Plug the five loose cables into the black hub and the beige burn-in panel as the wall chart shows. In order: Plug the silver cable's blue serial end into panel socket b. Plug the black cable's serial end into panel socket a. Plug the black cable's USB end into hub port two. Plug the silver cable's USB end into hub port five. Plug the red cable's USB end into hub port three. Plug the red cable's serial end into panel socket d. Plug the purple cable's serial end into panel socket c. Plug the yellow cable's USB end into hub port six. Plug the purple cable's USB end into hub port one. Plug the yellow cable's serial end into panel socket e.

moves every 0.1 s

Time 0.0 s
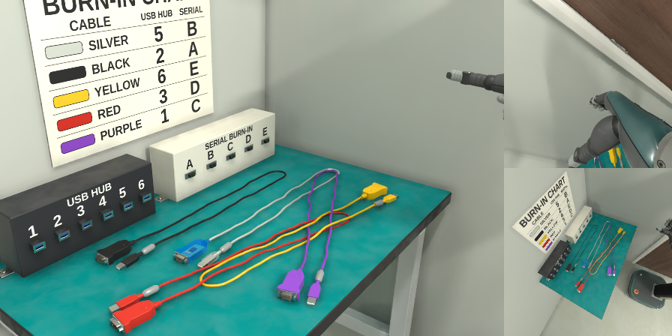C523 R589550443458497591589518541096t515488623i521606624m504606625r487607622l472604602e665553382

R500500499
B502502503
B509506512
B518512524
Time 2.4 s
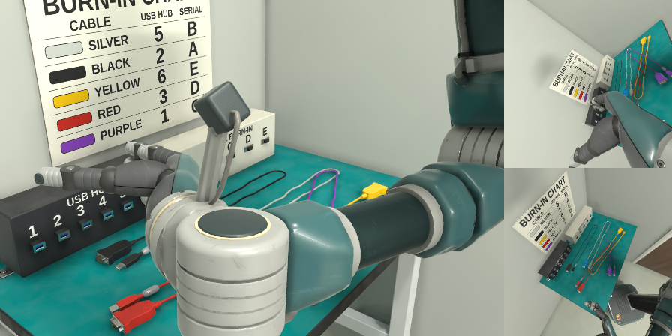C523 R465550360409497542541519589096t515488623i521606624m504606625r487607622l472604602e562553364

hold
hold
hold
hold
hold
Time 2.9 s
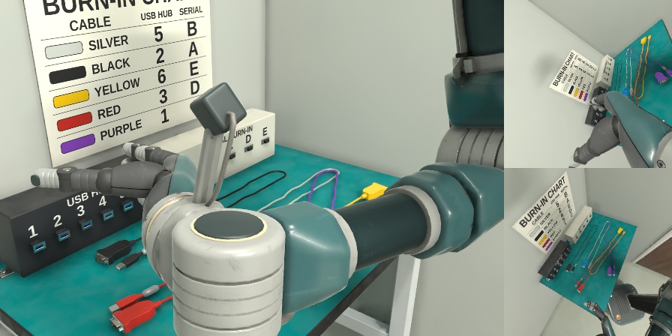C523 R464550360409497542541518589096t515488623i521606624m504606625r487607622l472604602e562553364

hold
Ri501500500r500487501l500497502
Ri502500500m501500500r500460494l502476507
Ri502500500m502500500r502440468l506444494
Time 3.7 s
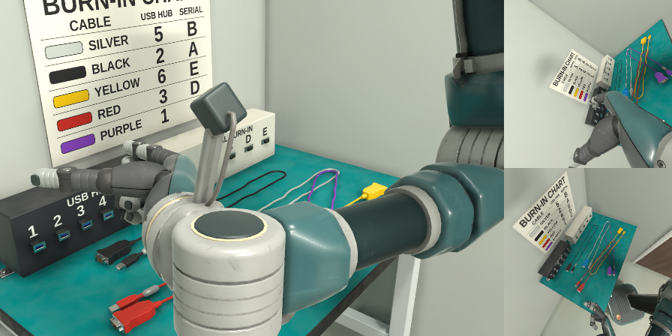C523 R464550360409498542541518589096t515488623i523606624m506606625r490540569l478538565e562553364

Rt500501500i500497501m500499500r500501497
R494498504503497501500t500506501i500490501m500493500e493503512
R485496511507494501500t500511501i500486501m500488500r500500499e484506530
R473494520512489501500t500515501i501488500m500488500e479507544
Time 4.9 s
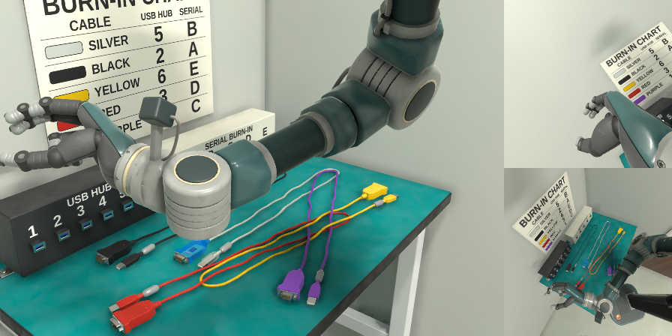C523 R434554386402510484481459589043t515517624i524574626m506576625r490540566l478539560e548546418

R497525532516486481500t500502500i500499500m500499500r500501500e502465553
R503528534514487480500t500506499i500498499m500497499
R508530535513489479500t500499500i500502500m500500501r500500501l501500500
R515531535512491478500i500502500
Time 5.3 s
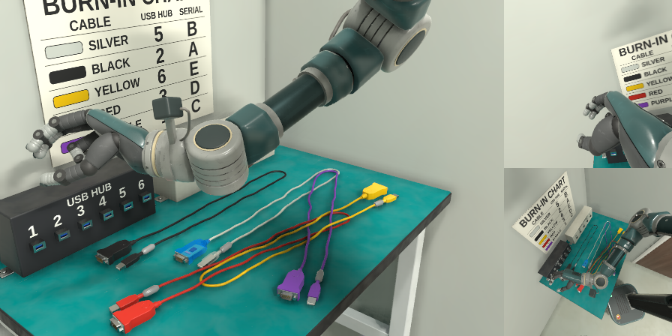C523 R436568401414542472453453574037t515521624i523573625m506574625r490540566l479540559e550531438

R519529535510492478500
R524527535508494479500
R527526535507495479500
R530524534506496479500
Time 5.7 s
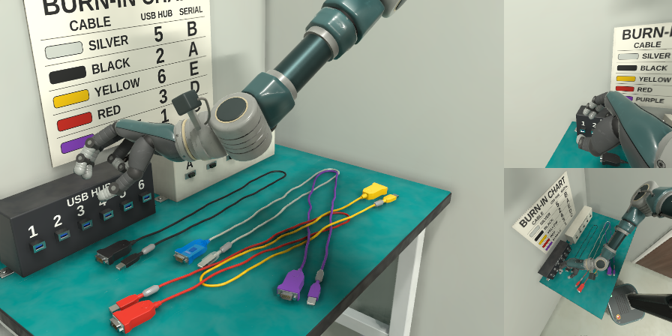C523 R447581416434570471433463564039t515520624i524574625m506574626r490540566l479539559e550513452

R532522534504497480500
R535520532503498480500
R537518530503499480500
R540515528502500481500e482456512
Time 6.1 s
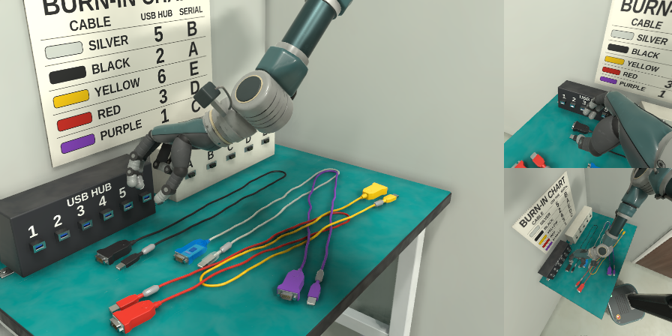C523 R463590430458586473423481561039t515520624i524574625m506574626r490540566l479539559e547494459

R542512527501501481500
R538515525500501483500
R533523520500500486500
R521527512501500491500
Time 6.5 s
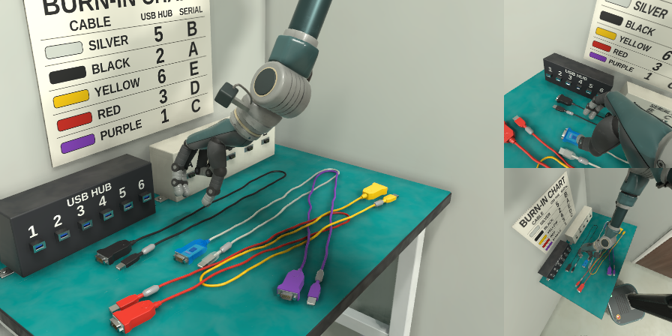C523 R478597439476593473421497561039t515520624i524574625m506574626r490540566l479539559e542483462

R510526505
R502518500500500499500
hold
hold
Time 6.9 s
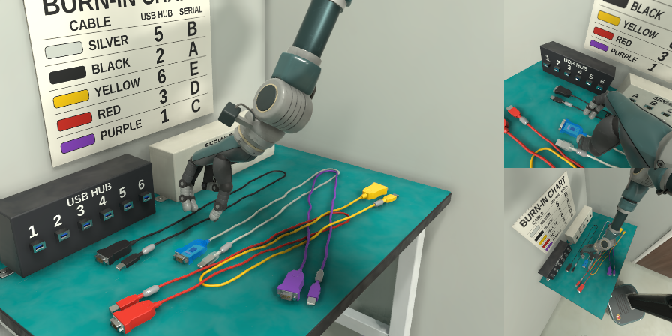C523 R480605440480594473421500561039t515520624i524574625m506574626r490540566l479539559e545489461

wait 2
R501500499
hold
R499502498499499501500
R497504497497497503500
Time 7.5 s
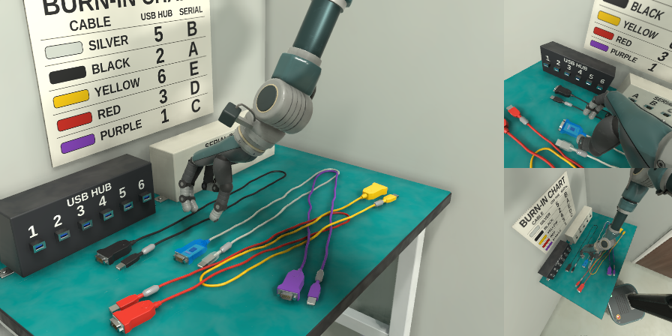C523 R481605440480594473421500561039t515520624i524574625m506574626r490540566l479539559e545490461

R496508497495494506500
R495511496493492507500
R495511496493492507500
R497509497495494505500
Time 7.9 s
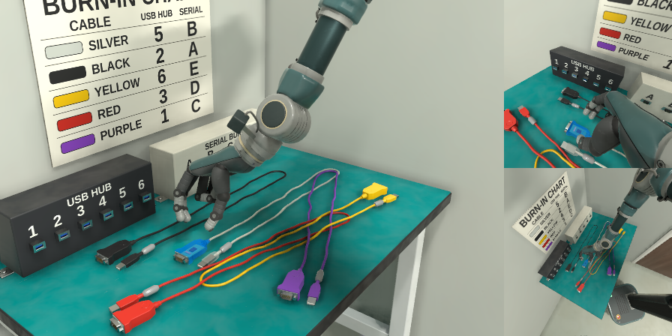C523 R478610439474589462415498553039t515520624i524574625m506574626r490540566l479539559e551498458

R500506498497497503500
hold
hold
hold
hold
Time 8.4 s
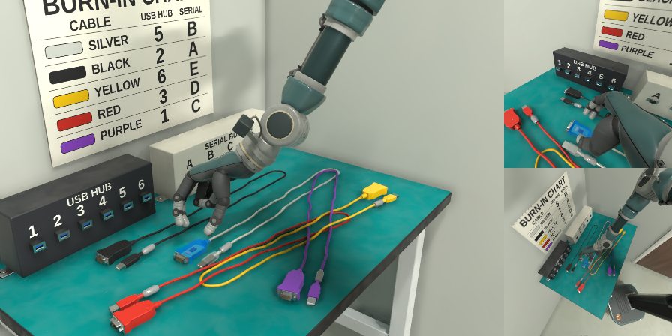C523 R478611438473587459414497551039t515520624i524574625m506574626r490540566l479539559e553501457

hold
hold
R500498497
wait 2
R500499498
hold
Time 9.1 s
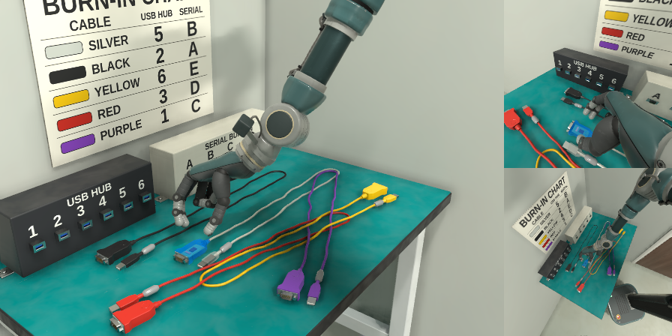C523 R478611438473587459414497551039t515520624i524574625m506574626r490540566l479539559e553501457

Re506504498
R500499497e514509495
Re520512492
Re524515489
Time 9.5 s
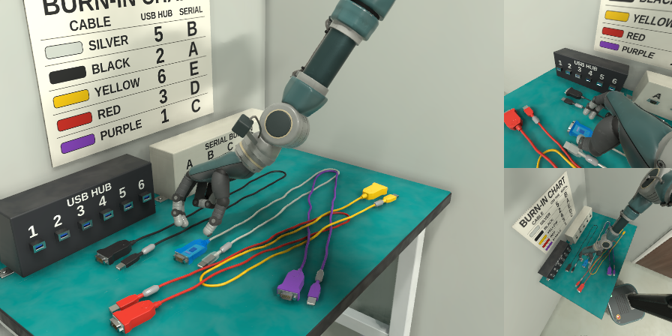C523 R477611438473587459414497550039t515520624i524574625m506574626r490540566l479539559e558503455

Re526518486
Re525519484
R500499499e522518484
R500499498e517515486
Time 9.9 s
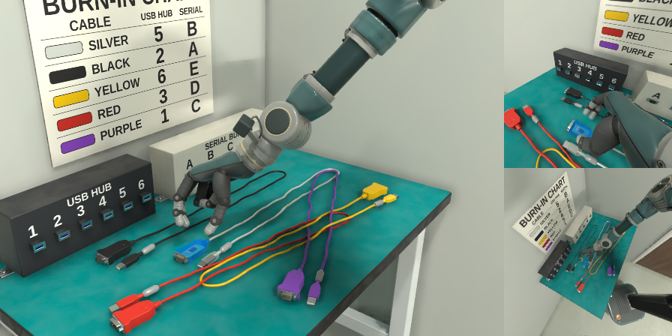C523 R478611438473587459414497551039t515520624i524574625m506574626r490540566l479539559e568510449

hold
hold
hold
hold
R499498496500499500500
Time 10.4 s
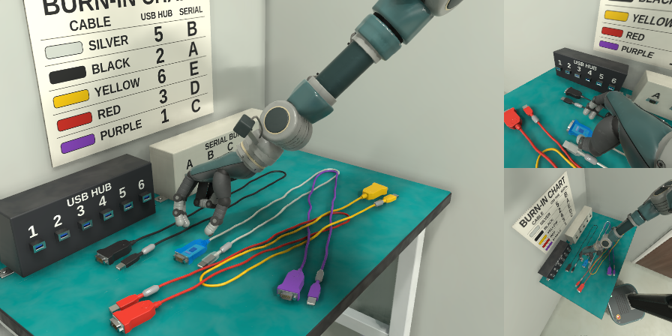C523 R478611438473587459414497551039t515520624i524574625m506574626r490540566l479539559e570512448

R497497493
R495496489499498501500
R491495487499497502500e516523480
R493496486499497502500e518527475
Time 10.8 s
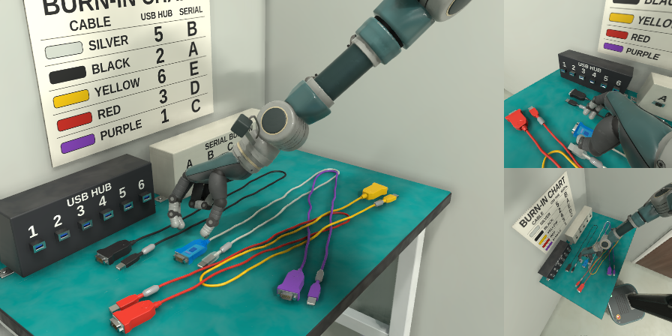C523 R476610435473586457412496548039t515520624i524574625m506574626r490540566l479539559e572515445

R492495486500498501500e513523477
R493495488501498500500e510522478
R494498493502500498500e510523475
R497499498504502497500e508522475
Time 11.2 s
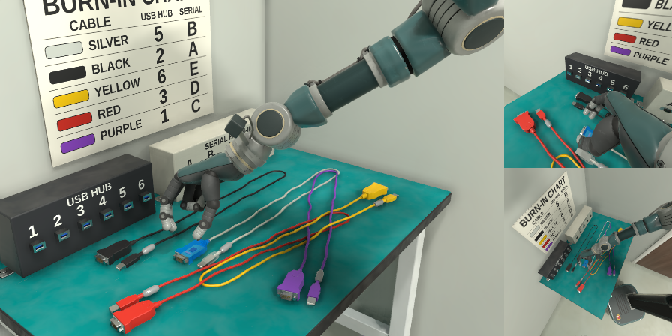C523 R473609431474587457411496546039t515520624i524574625m506574626r490540566l479539559e577525435

R500502503505504496500
R503503508506506495500
R505504511506507495500
R507504512506507495500
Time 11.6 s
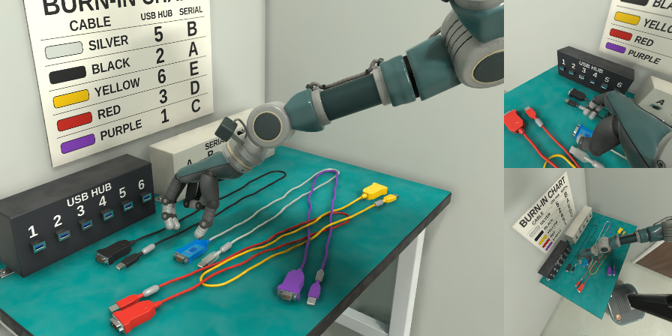C523 R474611435477591466415498553039t515520624i524574625m506574626r490540566l479539559e580534423

R507503511505507495500
R506503509504506496500
R504502505502504497500
R502501502
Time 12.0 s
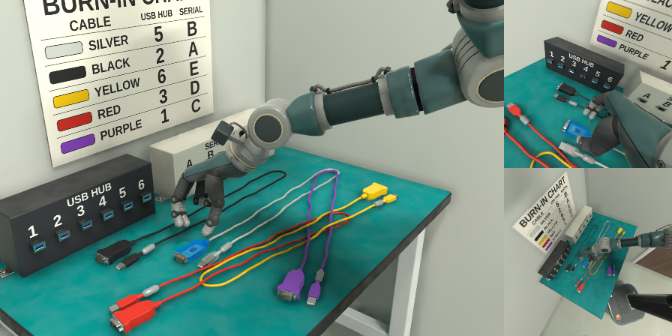C523 R477612439480594473419500559039t515520624i524574625m506574626r490540566l479539559e581538416

hold
R500500499501500500500
R500499499
Rt500501500i500499500m500498499
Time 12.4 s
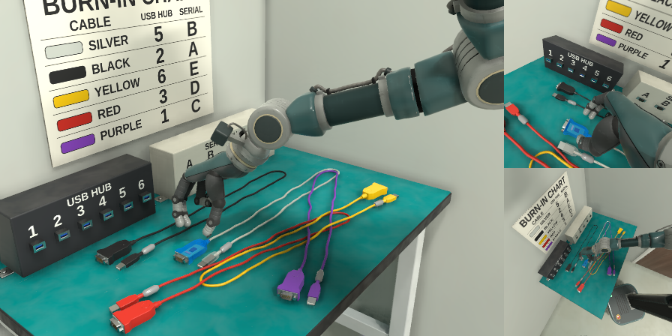C523 R477612439480594474420500560039t515520624i524574625m506574626r490540566l479539559e581538416

R499503497t500503500r500500499
R498507495t500500501
R498511494t500502500i500499500m500498500
R498513494t500499500m500500501
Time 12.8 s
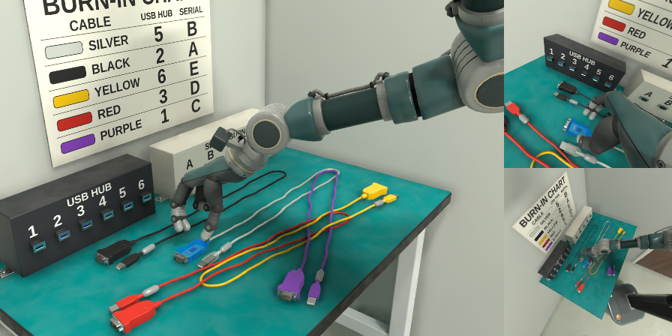C523 R476614439480594474420500560037t515521624i524573625m506572625r490540566l479539559e579539415

R499513495500501500500m500501500
R499511497t500499500
R500509499
R500506500
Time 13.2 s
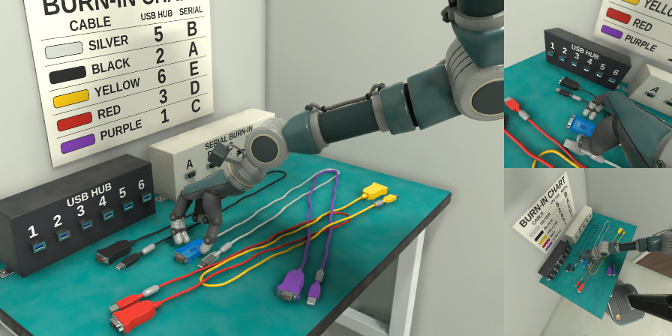C523 R476620437480594474420500560037t515521624i523573625m506573625r490540566l479539559e577541413

R500504500
R500502499
hold
hold
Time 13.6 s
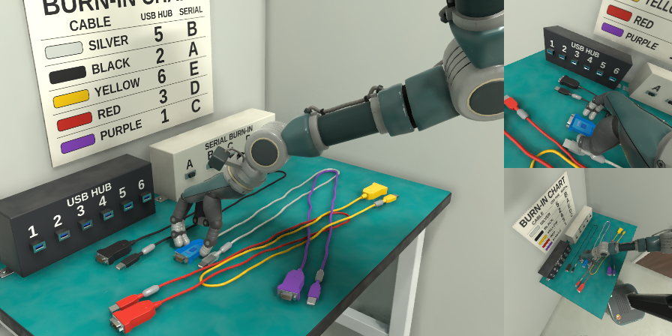C523 R476621437480594474420500560036t515521624i523573625m506573625r490540566l479539559e577541413

hold
R500500499
R500501499
Rt499499500
hold
Rm500500501
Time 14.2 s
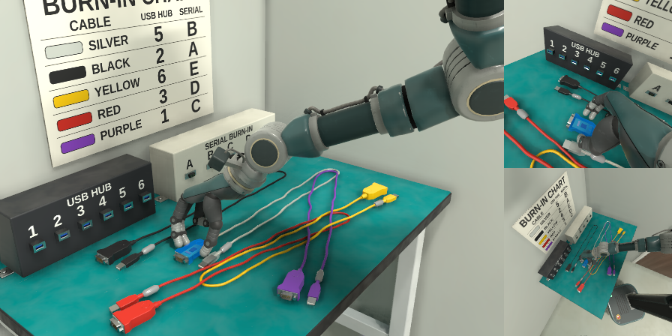C523 R476621437480594474420500560036t515521624i523573625m506573625r490540566l479539559e577541413

hold
hold
R501501499t500501500i500499500m500499500
Rt500505500i500496500m500495500
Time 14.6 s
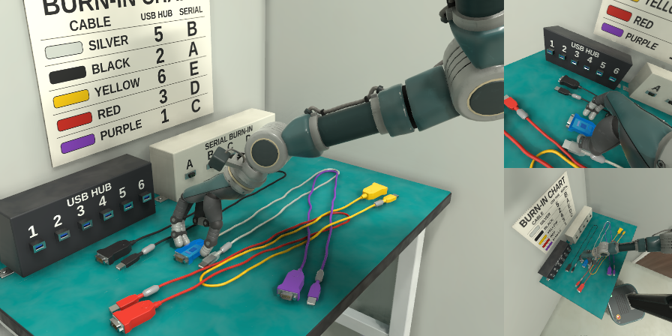C523 R476621438480594474420499560036t515521624i523572625m506572625r490540566l479539559e577541413

hold
Rt500504500i500496500m500495500
Rt500504500i500496500m500495500
Rt500499500i500501500m500495500
Ri500501500m500495500
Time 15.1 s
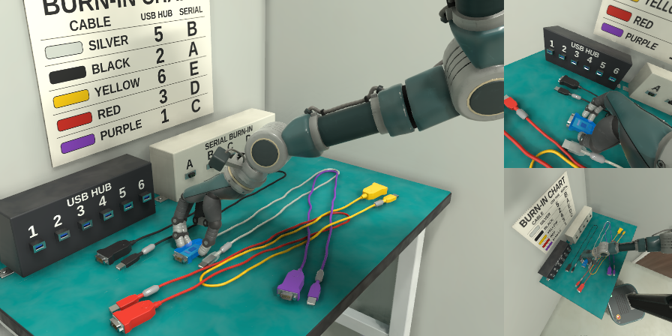C523 R476621438480594474420499560028t515525625i524568625m506567625r490540566l479539559e577541414

Rt501507498i500497499m500498499
R501502498t501517496i499492498m500496498r500500497l500500498
Rt502523494i499489498m499492497
Rt502520494i499490498m499491497r500500497l500500497
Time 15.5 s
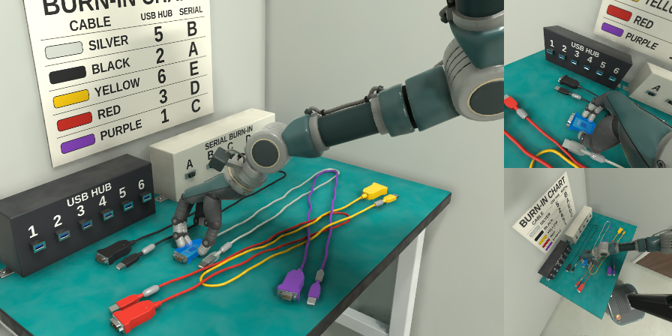C523 R476621438480594474420499560025t515527624i524568625m507566625r490540564l479539558e577541413

Rr500500497
Rr500500497l501501498
Rr500500497l501501498
hold
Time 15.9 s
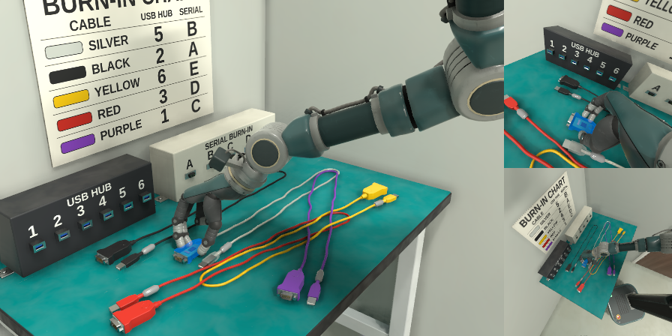C523 R476621437480594474420499560024t515528624i524568625m506566625r490540560l479540554e577541413

R500501499r500501497l500500498
R500497499
R500491499l500500498
R501483503500504500500t502514497i499492498m500493498r499501498l500501498
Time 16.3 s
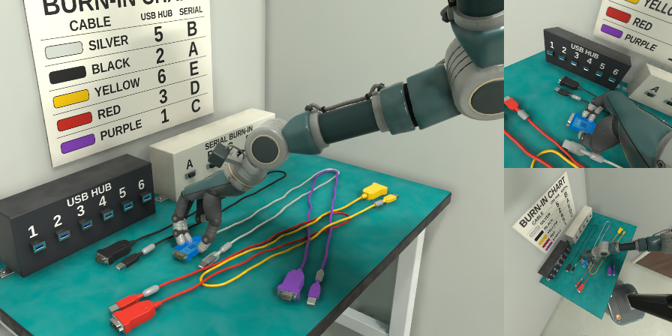C523 R476619438480594474420500561024t515528624i524568625m506566625r490541557l479540552e578541413

R504477508500509500500t501512497m500494498
R508475515500516500500r500501499
R511476523501523500500i499493498r500502499
R512478527501527500500t502515496i499492498m499493497e497512469
